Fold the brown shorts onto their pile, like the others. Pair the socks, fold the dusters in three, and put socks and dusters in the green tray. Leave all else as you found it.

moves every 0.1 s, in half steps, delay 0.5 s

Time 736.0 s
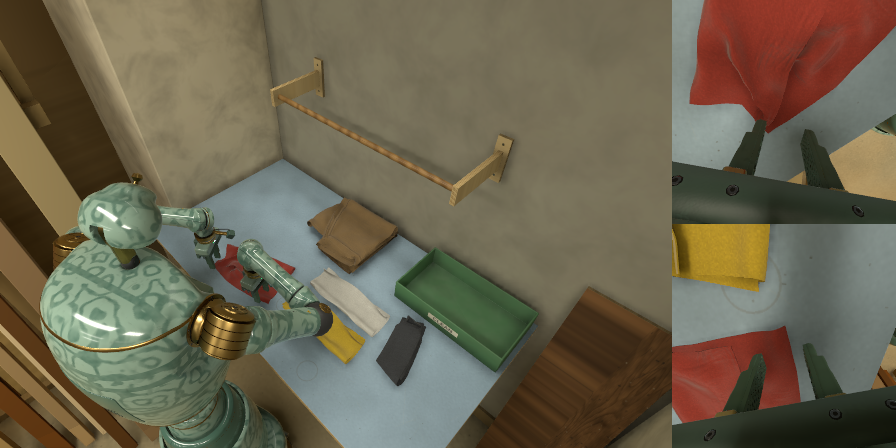C545 R427783453500600500456500410042e479744404 L383779486500600500484500401040e310720492

R500508500 L499522498
R499506498 L500518500
L500510500
hold
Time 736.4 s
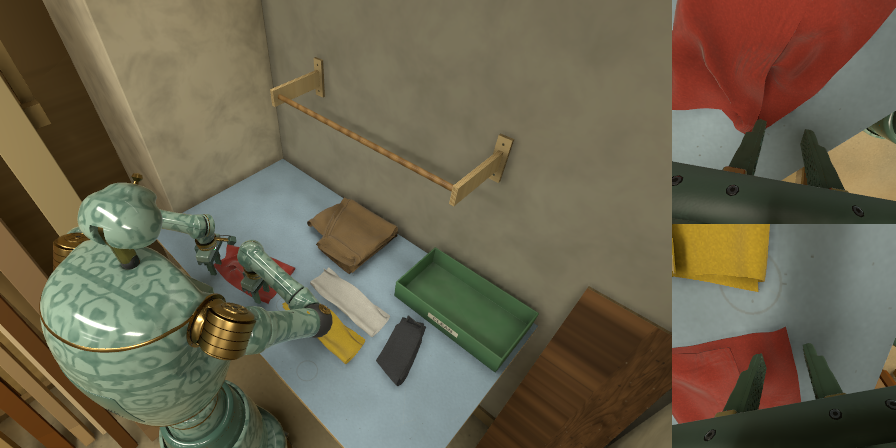C545 R427784453500600500456500410042e478744403 L384781480500600500485500401040e312722492

hold
hold
hold
hold
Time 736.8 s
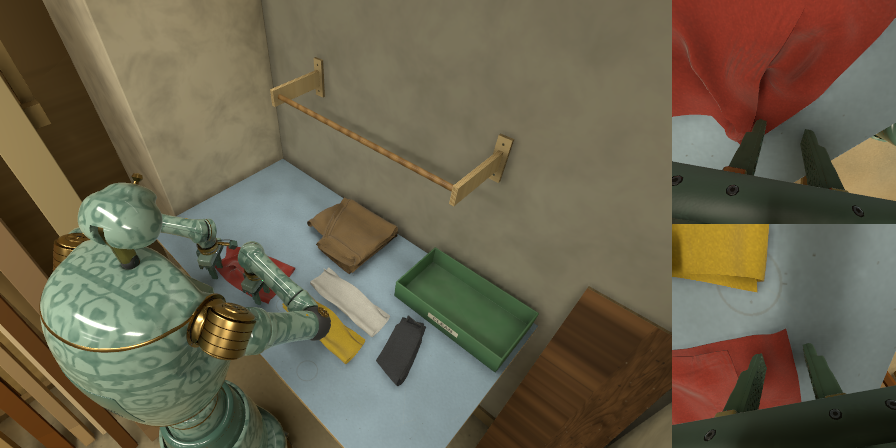C545 R427786453500600500456500410042e477746402 L384786480500600500486500401040e313725491

L498500501
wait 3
R502506499 L499504498
R502512499 L499510498
R499512498 L500512500
R499512498 L502512499
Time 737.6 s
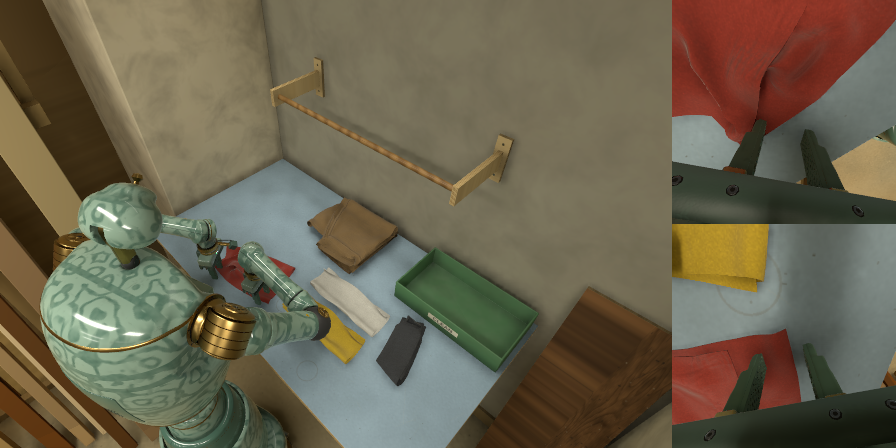C545 R427786453500600500456500410042e477746402 L384786480500600500486500401040e312725491

hold
hold
hold
L495502494
L490502485
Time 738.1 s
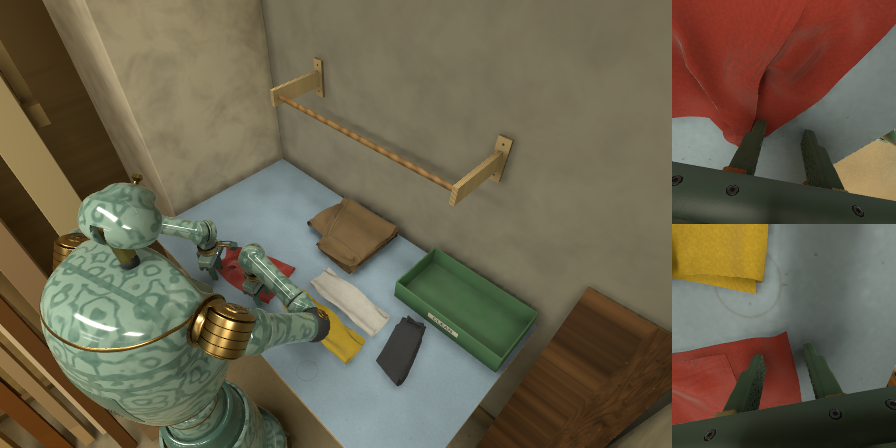C545 R427787453500600500456500410042e476747401 L384787480500600500486500401040e312726490

L488502482
L488502482
L489502483
L489502480
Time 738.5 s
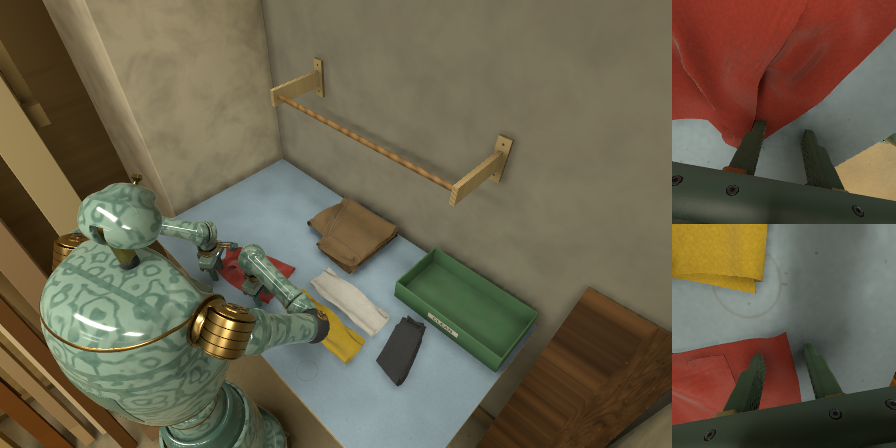C545 R427788453500600500456500410042e476748401 L384788480500600500486500401040e313726490

L489502480
L488500482
L488502482
L489502483
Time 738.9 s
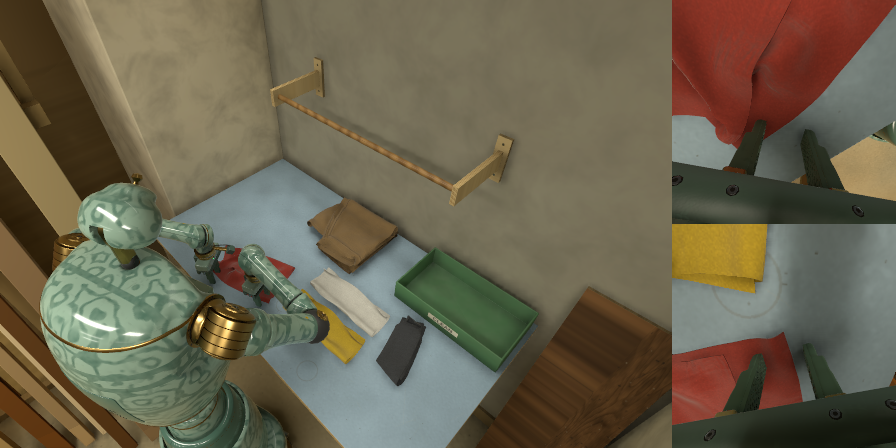C545 R427788453500600500456500410042e476748401 L382788477500600501486501401040e311726489

L493500488
hold
hold
hold
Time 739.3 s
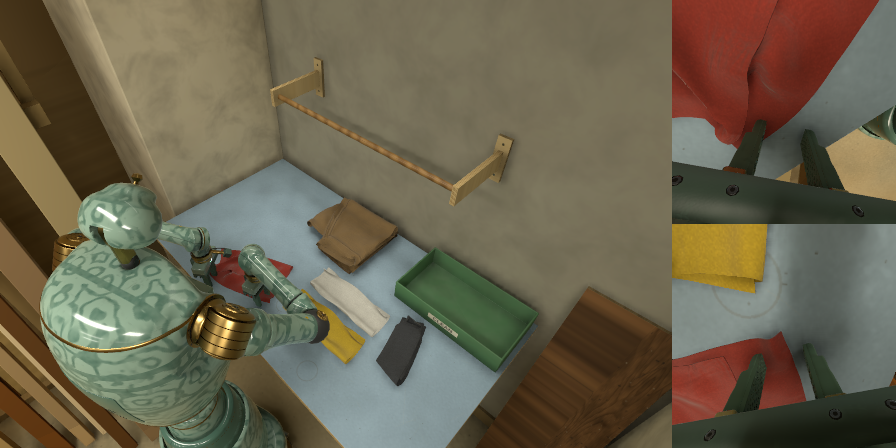C545 R427788453500600500456500410042e476748401 L380788473500600500486500401040e309727489

hold
L497496500500504500500
L496490501500508500500
L495492504500516500500e492500496
L492496506500524500500e489502496
L488498507498528501500
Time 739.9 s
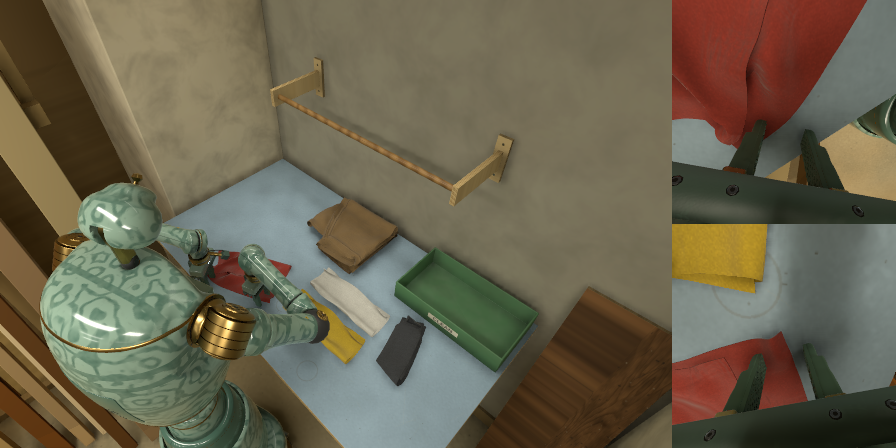C545 R427788453500600500456500410042e476748401 L379788471500600500486500401040e308727489

L486500508498530501500
L487500510500530500500
L487500510500530500500
L491498507500530500500
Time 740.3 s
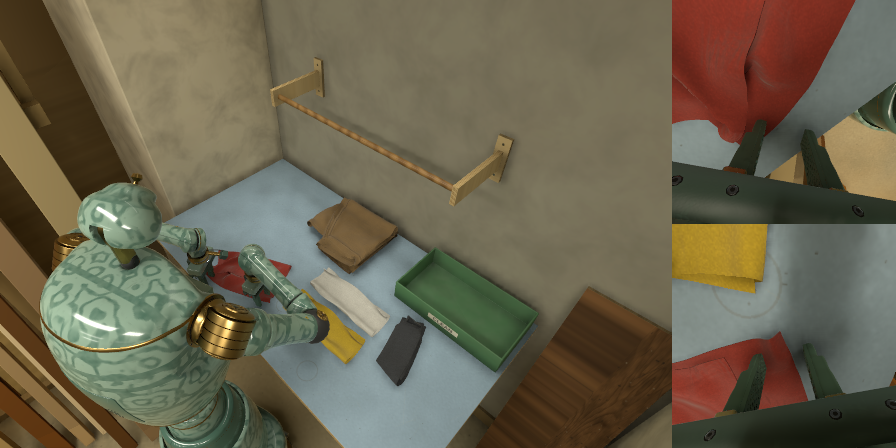C545 R427788453500600500456500410042e476748401 L378787472500600500477500403040e308726489

L495500507500530500500
L502500509500528500500
L508500514500524500500
L511500514500520500500
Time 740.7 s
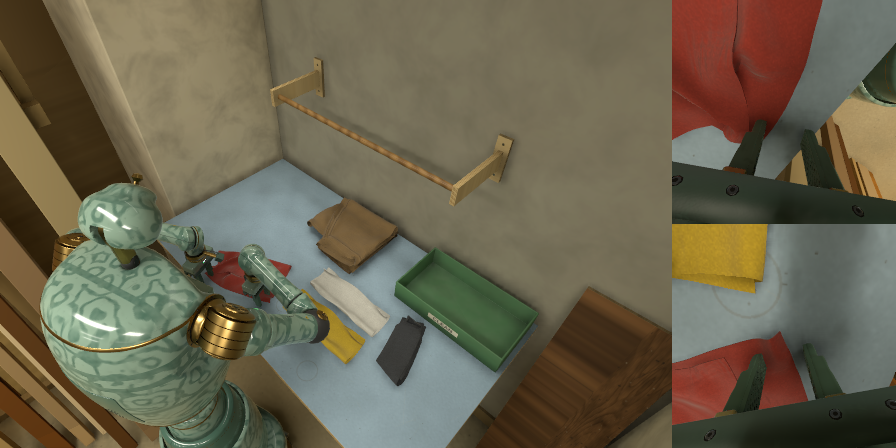C545 R427788453500600500456500410042e476748401 L375787474500600500456500410040e304726488

L510500513500514500500
L506498508500508500500
hold
hold
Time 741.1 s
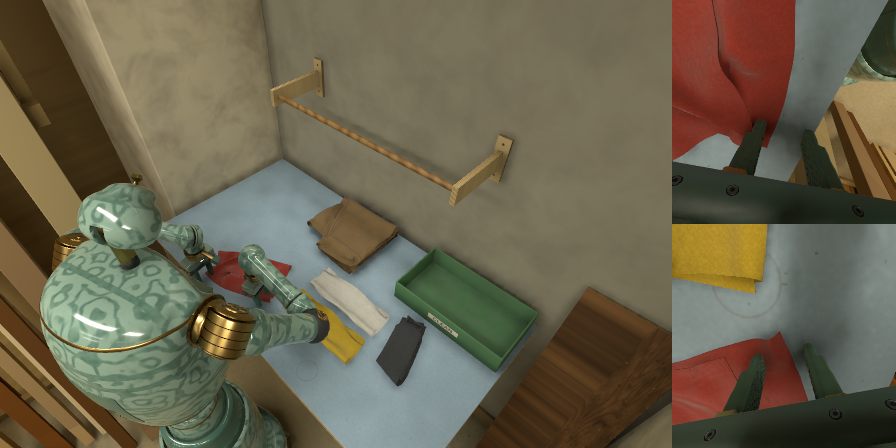C545 R427788453500600500456500410042e476748401 L375787476500600500436500423040e303725488

hold
L500506500
L501512502
hold
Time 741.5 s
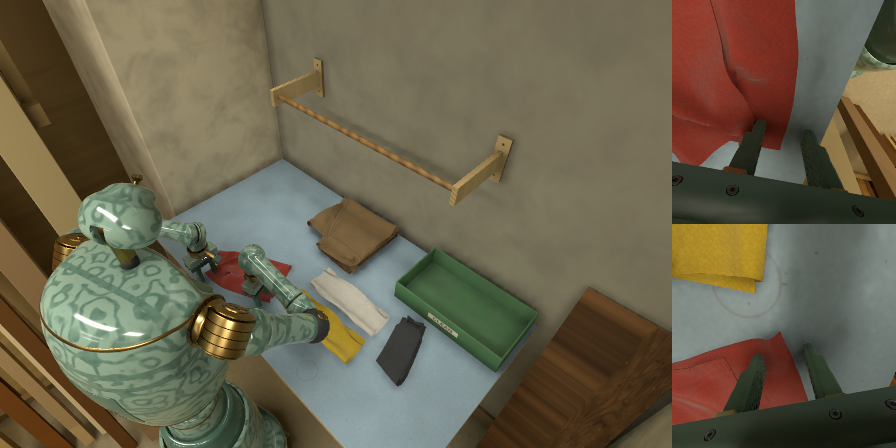C545 R427788453500600500456500410042e476748401 L376787478500600500431500428040e305725488

hold
L500502500
hold
R500502500500500500494 L500502500500500500495
R501502502 L501502502
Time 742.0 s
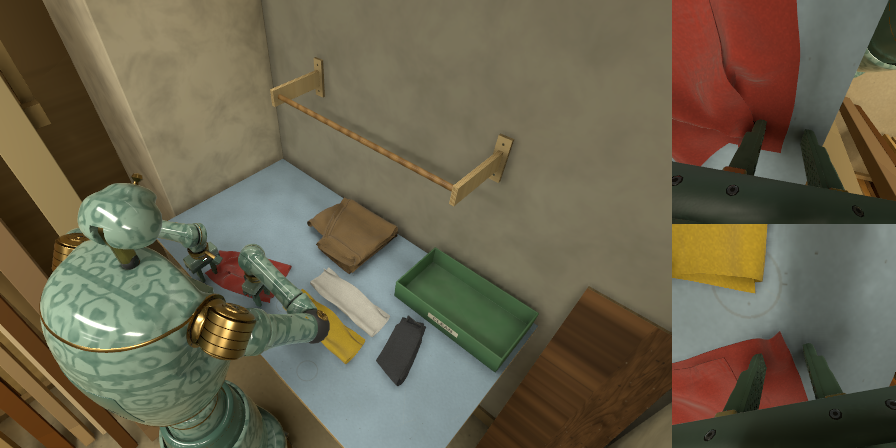C545 R427788453500600500456500410042e476748401 L377788478500600500431500427039e305726488

R502502503498500501489 L502502503500500500490
R502502506 L504502505
R502502506500500500483 L504502505498500501495
R502504506 L505502503
R504504505498500501494 L505502503500500500494
R504502505 L505502506
R504502505500500500494 L505502506500500500494
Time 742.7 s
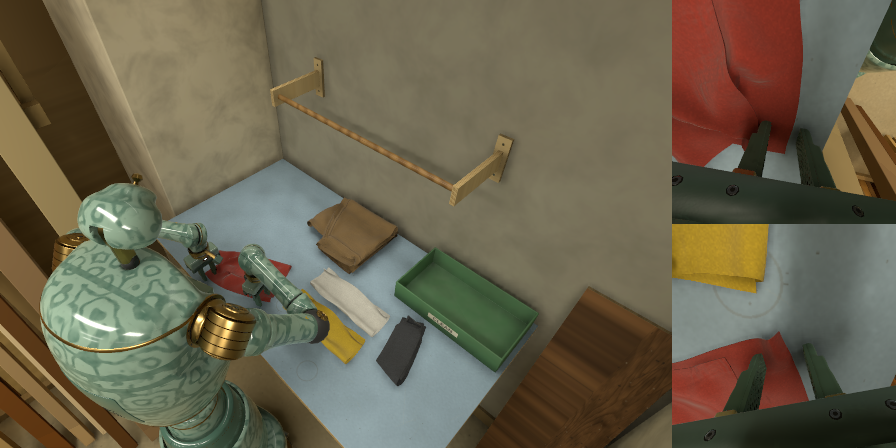C545 R428788453500600500456500410042e476748401 L377788479501600500431501427029e305726488

R503504508 L504502505
R502504506500500500496 L504502505500500500496
R502502506 L505502506
R504504505 L504502505500500500497
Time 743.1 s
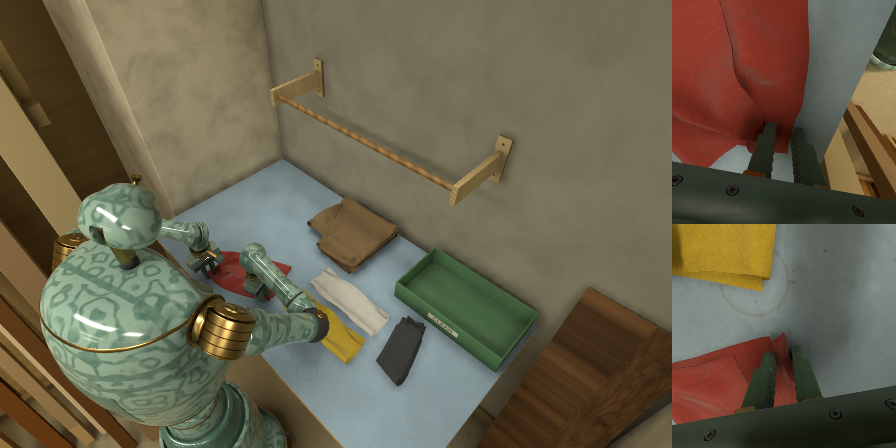C545 R428788455500600500456500410019e476747402 L378788480501600500431500427018e306726488

L502502503
R501504502 L501502502501500502507
hold
hold
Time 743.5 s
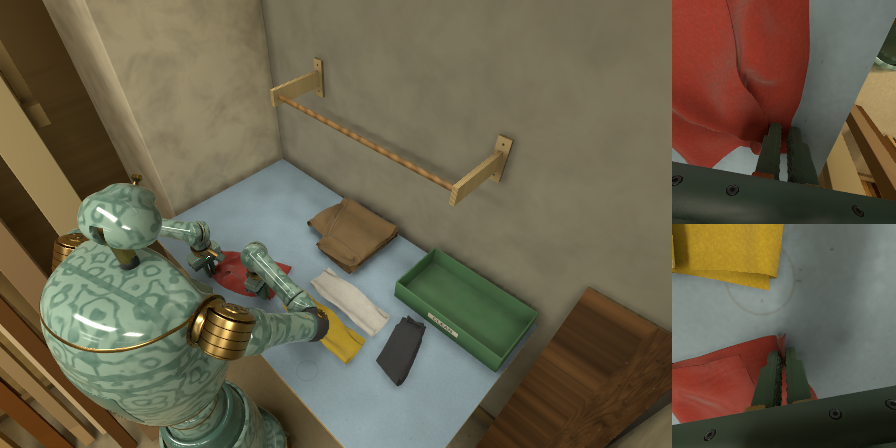C545 R429788456500600500456500410007e476747402 L379788480501600500431500427009e306726489

R500500500 L500500500
hold
hold
hold
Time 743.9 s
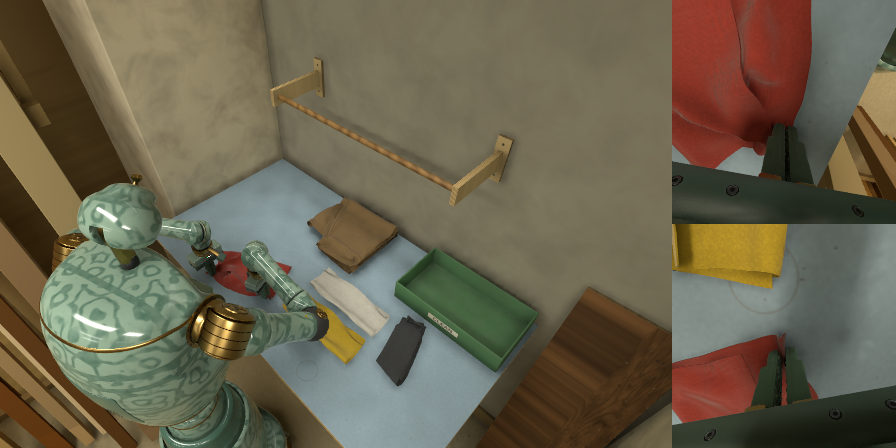C545 R429788457500600500456500410007e476747402 L379788481500600500431500427007e307726489

hold
R500500500500500500495 L500500500500500500495
hold
hold
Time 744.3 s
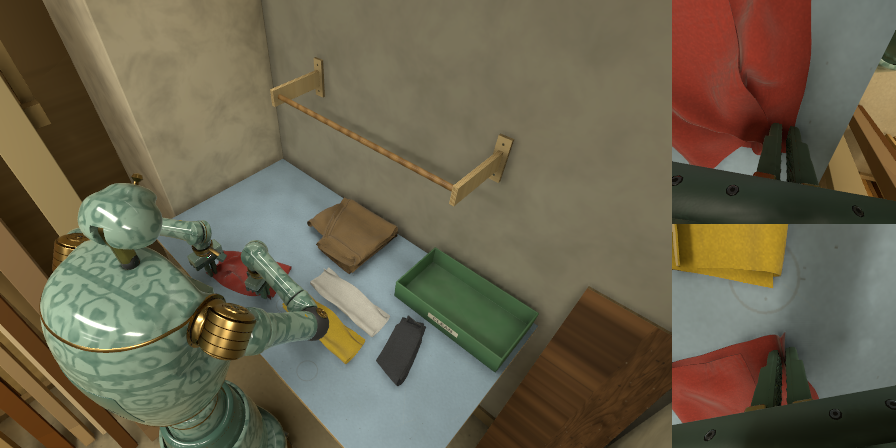C545 R429788457500600500456500410007e476747403 L379788481500600500431500427007e307726489

hold
hold
hold
hold
hold
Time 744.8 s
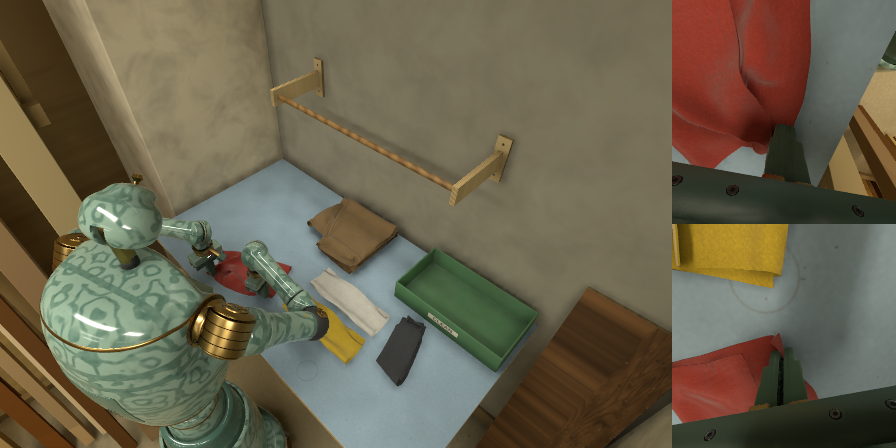C545 R429788457500600500456500410002e476747403 L379788481500600500431500427000e307726489

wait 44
L500496500
L500492500
hold
hold
hold
L500500500500500500512
hold
hold
hold
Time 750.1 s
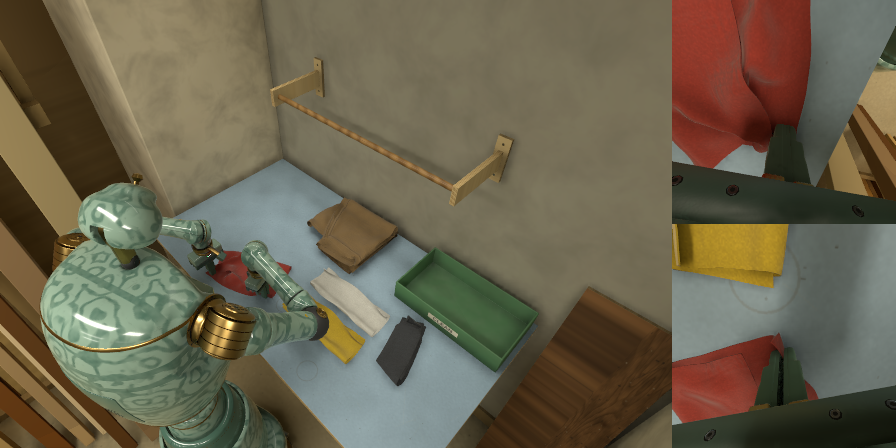C545 R429788457500600500456500410002e476747403 L379787481500600500431500427000e307725489

L499498498500500500512
hold
hold
hold
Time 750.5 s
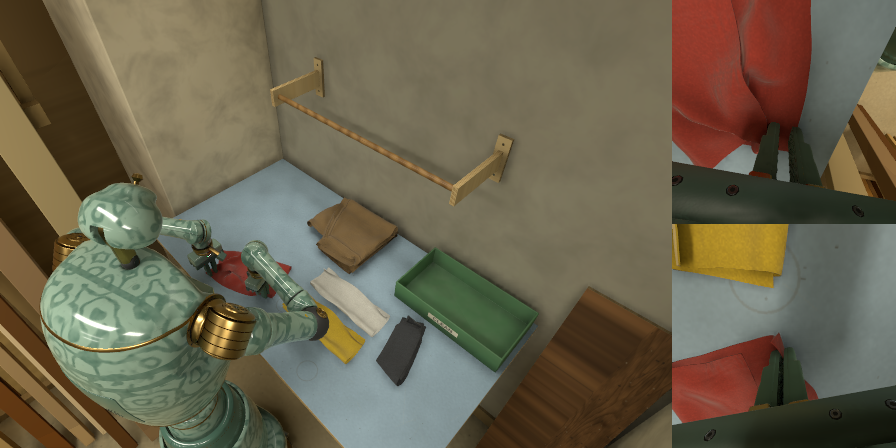C545 R429788457500600500456500410002e476747403 L379787481500600500431500427012e307725489

L502500499500500500512
hold
L500500500
hold
L500498500500500500512
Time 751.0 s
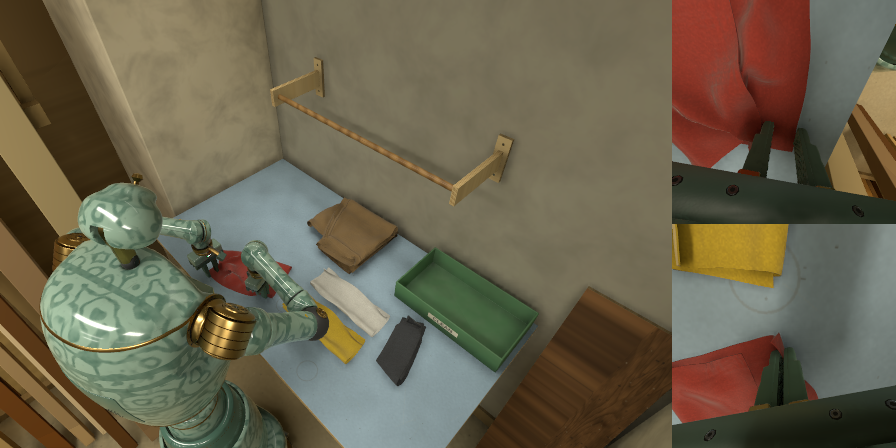C545 R429788457500600500456500410002e476747403 L379787481500600500431500427024e307725489

hold
hold
L500500500
hold
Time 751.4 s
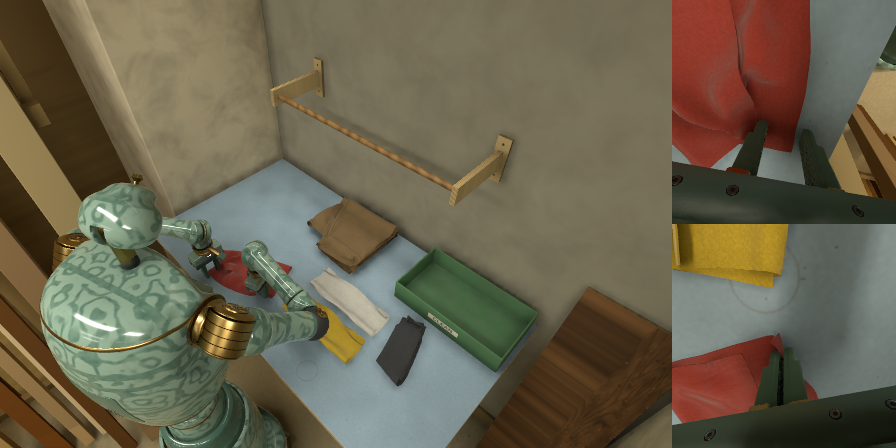C545 R429788457500600500456500410002e476747403 L379787481500600500431500427036e308725489

hold
hold
L501500502
L502500503
L504498502
L503498500
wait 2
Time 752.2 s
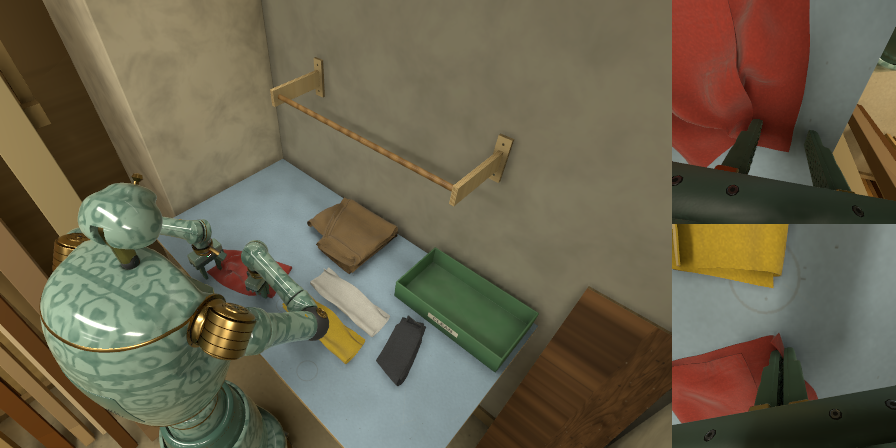C545 R429788457500600500456500410002e476747403 L379787481500600500431500427048e308725489

hold
L500506500
L500512500
L499510498
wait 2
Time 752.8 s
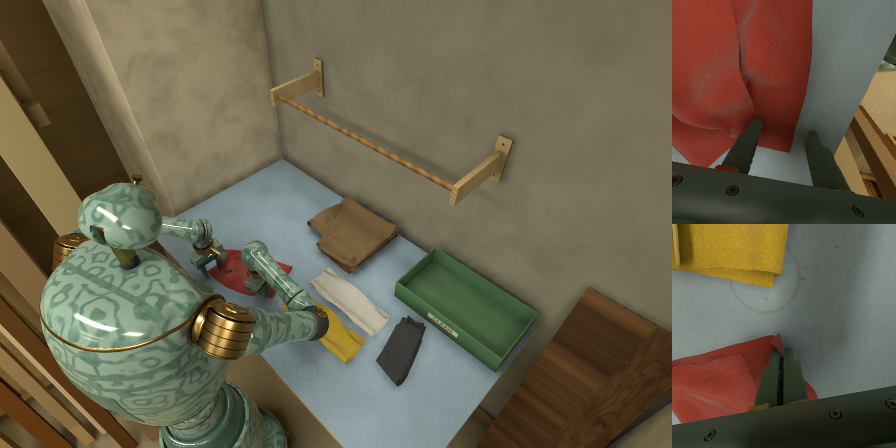C545 R429788457500600500456500410002e476747403 L380787482500600500431500427048e308725489

L500506500498500501495
L501506502498500501490
L502506503
L502506503498500501495
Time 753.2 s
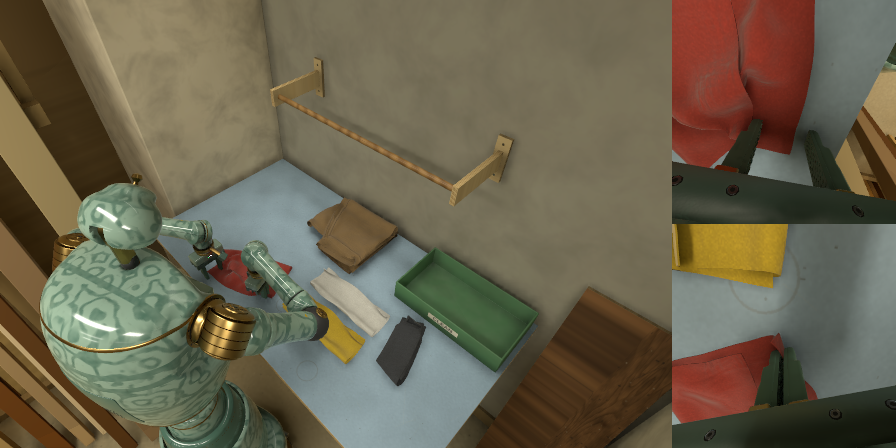C545 R429788457500600500456500410002e476747402 L380788482500600501431501427048e308726489

L502506503
L502506503498500501496
L502506503
L502506503498500501495
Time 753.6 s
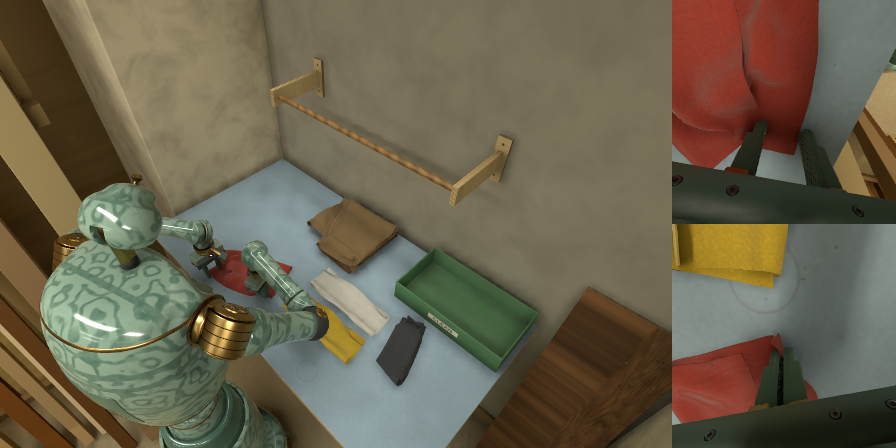C545 R429788457500600500456500410002e476747402 L380788482501600501431501427037e308726489

L502506503
L502506503498500501496
L502506503
L502506503498500501495
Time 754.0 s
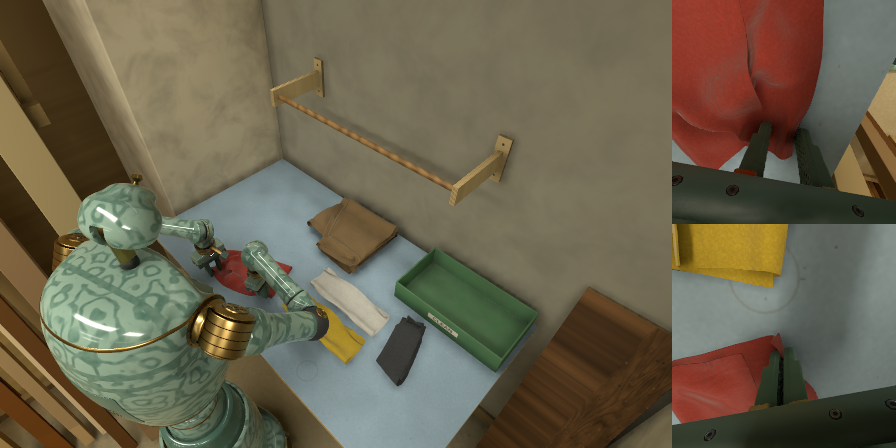C545 R429788457500600500456500410002e476747403 L381788483501600501431501427028e309726489

L504506505
L501506504498500501496
L501506504
L502506503
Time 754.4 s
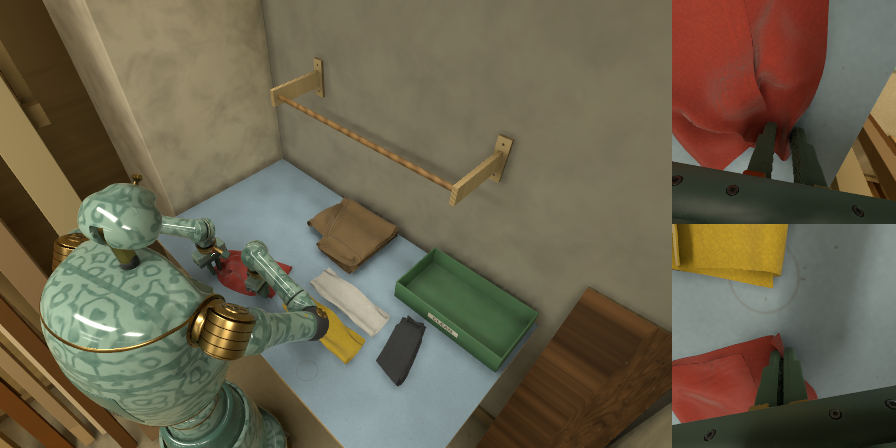C545 R429788457500600500456500410002e476747403 L382788484500600501431501427018e310726489

L502506503
hold
hold
L498506501500500500495
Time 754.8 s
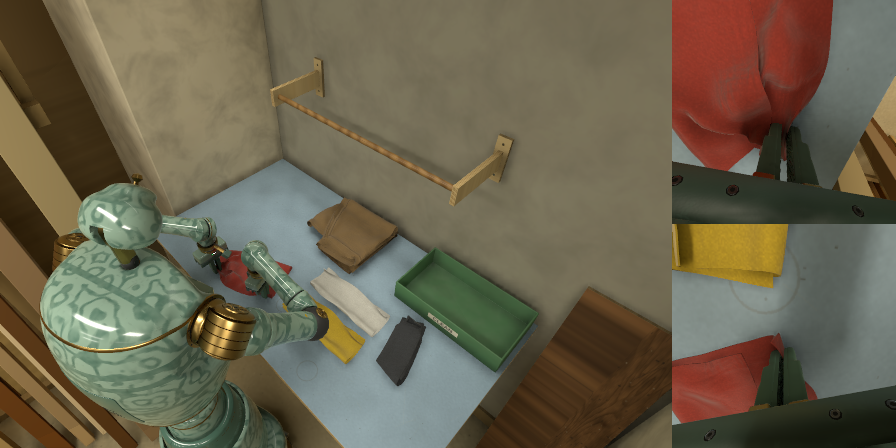C545 R429788457500600500456500410002e476747402 L383788485500600500431500427008e310726490

hold
hold
hold
hold
hold
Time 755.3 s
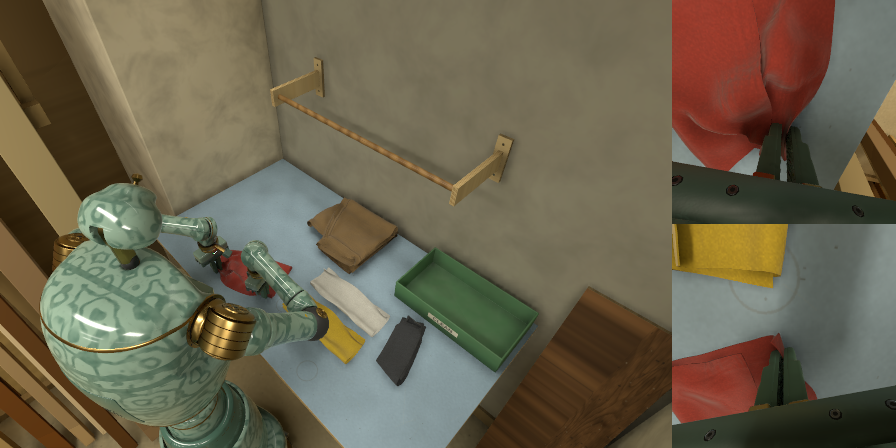C545 R429788457500600500456500410002e476747403 L383788485500600500431500427008e311726490

R504488505 L500494503500498500500
R507476509502500499500 L501480507502494499500
R508462514504500499500 L504462512504492499500
R510452515506500498500 L504448512504490499500
R511446517 L504444512505488496500
R512446518503500498500 L504444512505488496500
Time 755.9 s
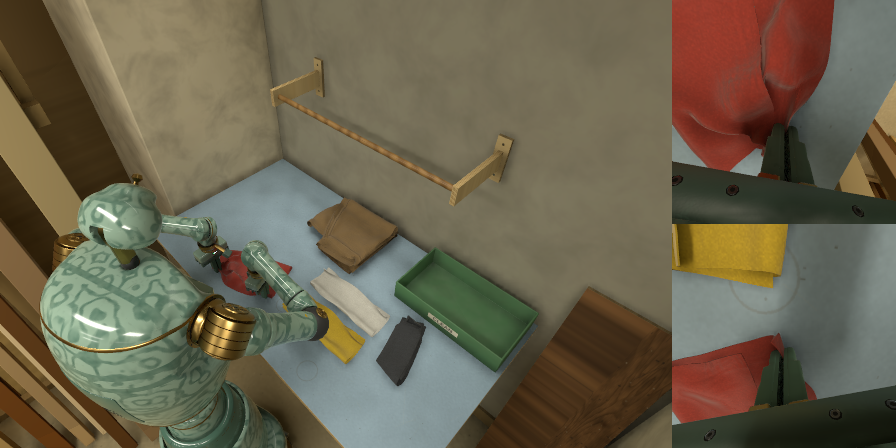C545 R429788457500600500456500410002e476747402 L383788485500600500431501427002e311726490

R511446517505500496500e515466522 L506446513505490496500
R512446516506502498500 L506446513503492498500
R511446514506502498500 L504446512503492498500
R511444517 L504444512505490496500
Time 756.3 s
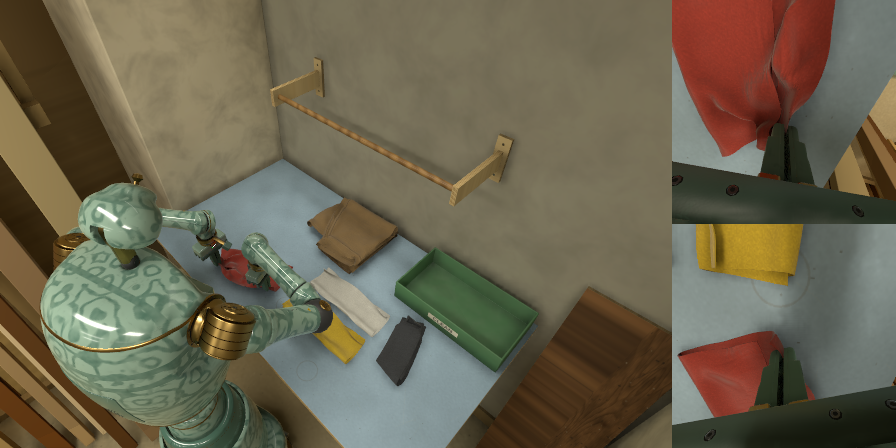C545 R431779460501600503456504410002e479742406 L384779488502600503436503423002e311722492

R510444515503500498500 L504444512505490496500
R508446514506502498500 L503446513506492498500
R509446511506502498500e511462514 L502446509505492496500
R506442508506502498500e510458515 L502444506505492496500
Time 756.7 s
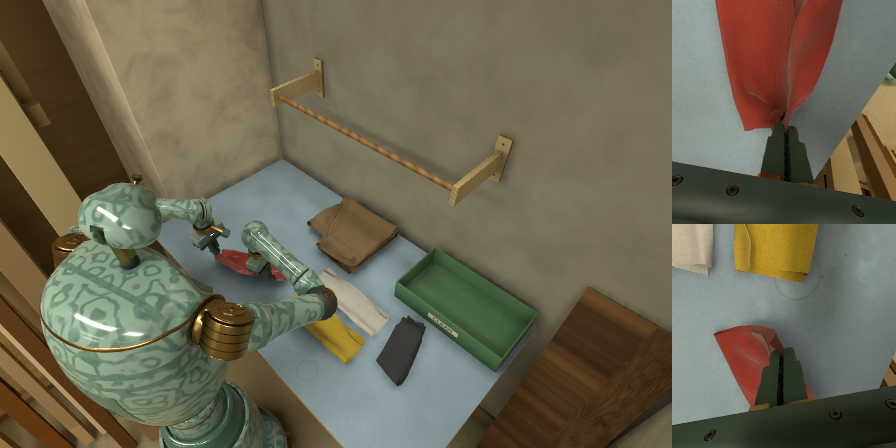C545 R434768463503600507455507411002e482735411 L385768491504600506442507419002e311715494

R502442503e511454514 L500444503503492498500
R501444502503500498500 L500444500502494499500
R500442500 L500444500502496499500
R499442498502500499500 L500442497502498499500
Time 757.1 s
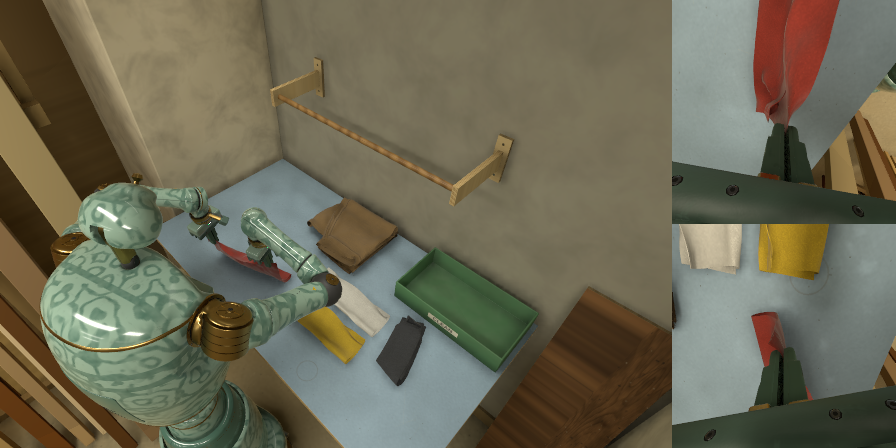C545 R436756467505599510455512412002e485724415 L386756493506599510448512416002e311708496

R500442497503500500500 L498442497502498499500
R499442496503500500500 L498442497503498498500
R499444496502500499500 L499444496503498498500
R498444494503500498500 L498444494502498499500
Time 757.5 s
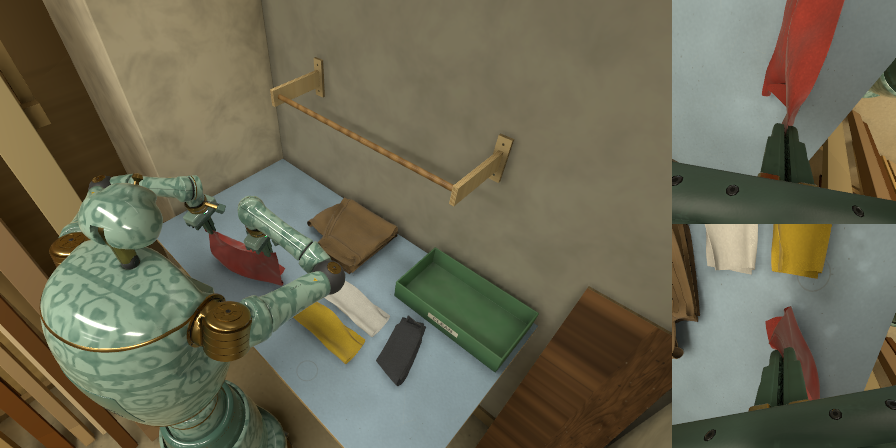C545 R437744467507599513455515412002e488715418 L386744494507599513452515413002e310700497

R497444492 L495446491502498499500
R494446487504500499500 L492446486503498498500e499468496
R491448482 L489448480
R487450477503500498500 L488452479503500500500
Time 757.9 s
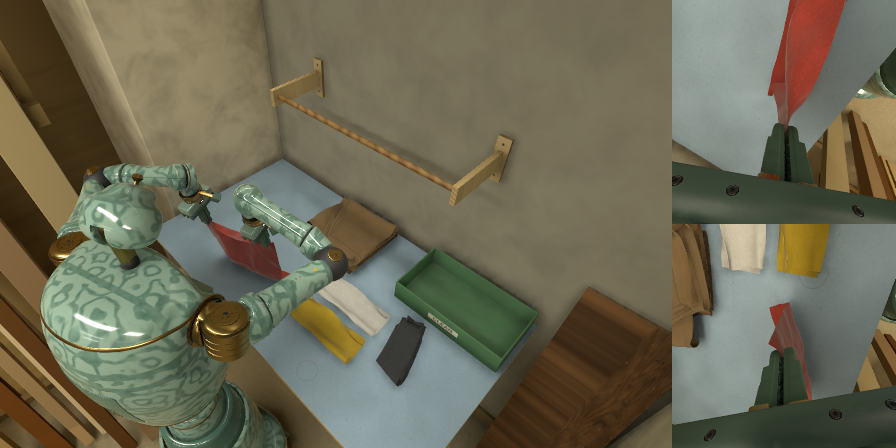C545 R437732467507599515455516412002e490703420 L385732493508599515454517413002e310691498

R488458479 L489460480503500500500
R490470485502500499500 L492470483502500499500
R495486491
L500494497
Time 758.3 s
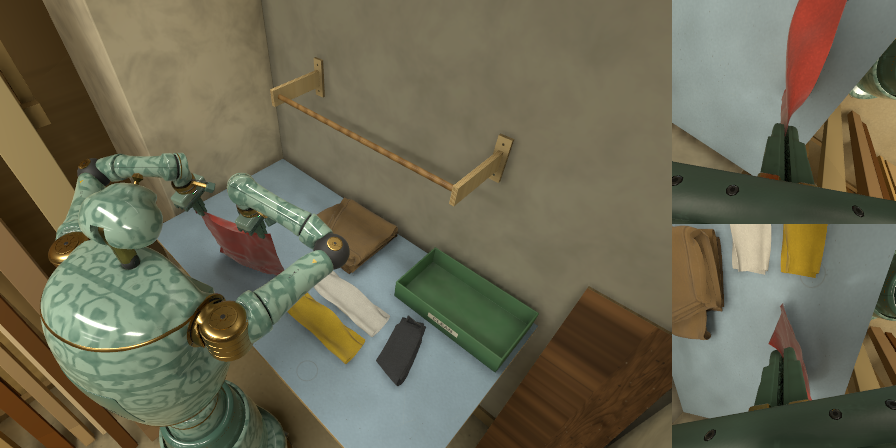C545 R436721465508598517455519413002e491691420 L384721491509598517455519413002e310683497

R500500500
hold
hold
hold
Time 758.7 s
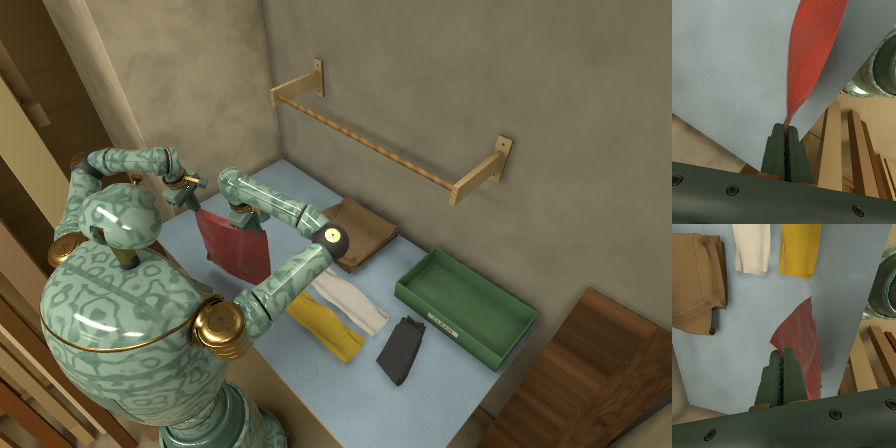C545 R434713461510598518455521413002e490681419 L382713487510598518455521413002e309676496

hold
hold
hold
hold
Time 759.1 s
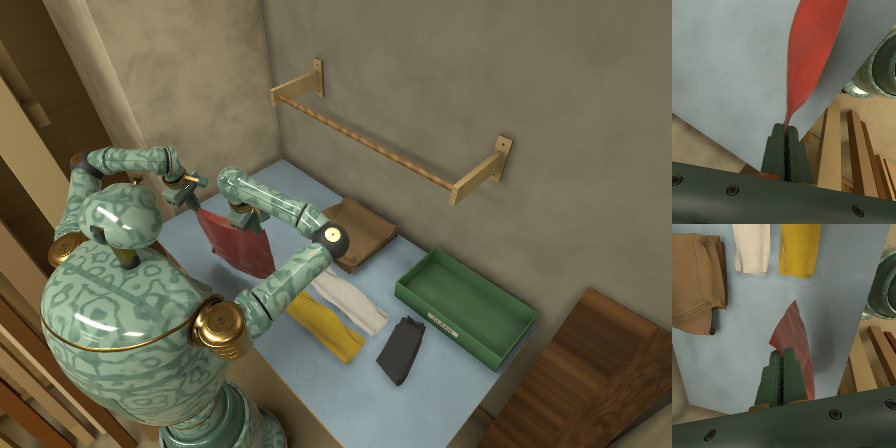C545 R434713461510598518455521413002e490681419 L382713487510598518455521413002e309676496

hold
hold
hold
hold
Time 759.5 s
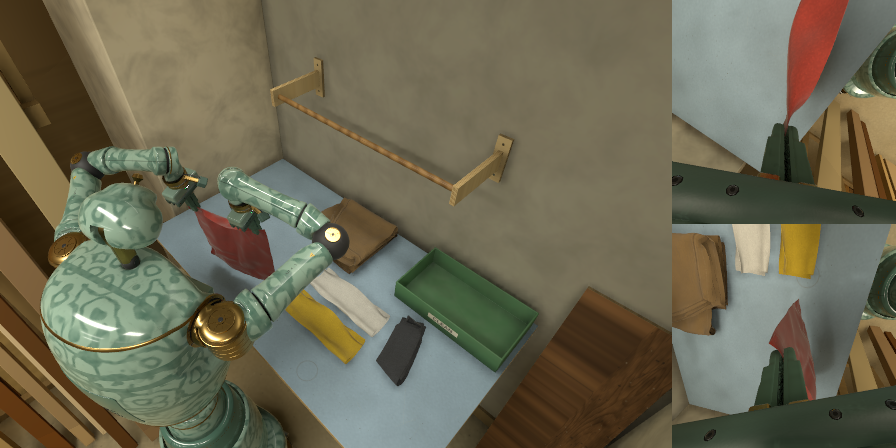C545 R434713461510598518455521413002e490681419 L382713487510598518455521413002e309676496

hold
hold
L499500498
R498500494 L496500495
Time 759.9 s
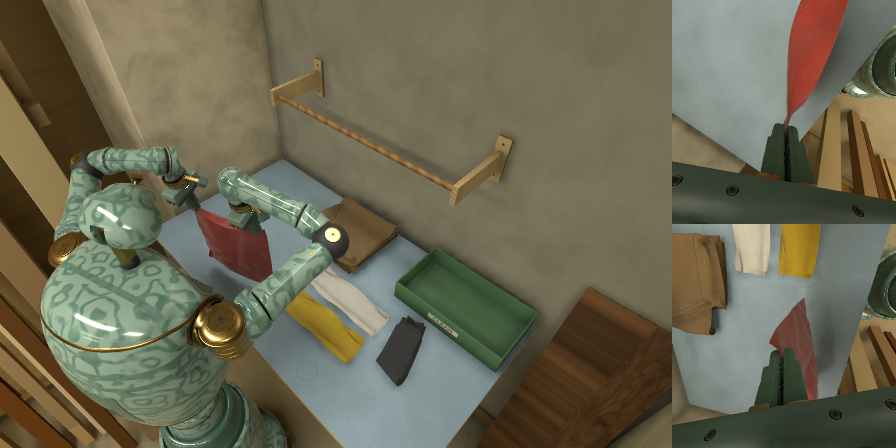C545 R434713461510598518455521413002e490681419 L382713487510598518455520413002e309676496

R495500491 L495500491
R492500486498500501500 L493502485498500501500
R491502482497500502500 L491504482
R491504482497500502500 L491502482497500502500
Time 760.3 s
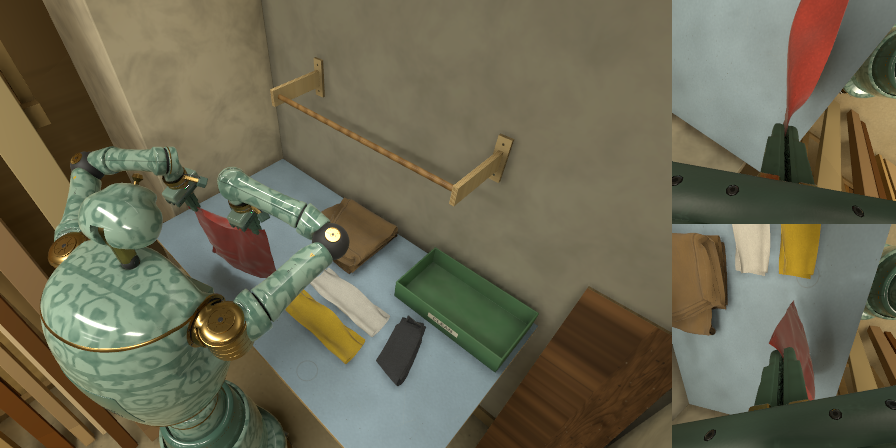C545 R434713461510598518455521413002e490681419 L382713487510598518455521413002e309676496

R491504482 L491502482
R491502482498500501500 L491502482497500502500
R489502480497500502500 L489504480496500501500
R489502480 L489504480
